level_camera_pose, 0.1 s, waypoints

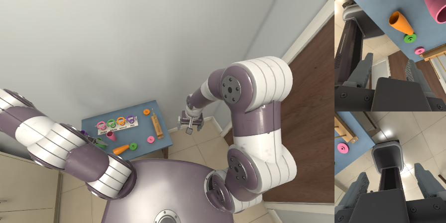R 115 624 320, 0 100 0, 100 0 -9, 94. L -369 731 229, 48 88 2, 37 -23 90, 68. Base. Camera 914, 0 83 56, 100 0 0
R529656330500600500600500491094 L408683307548588502537477590068 B500500500

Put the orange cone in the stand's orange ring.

L407685308554584509516480597068
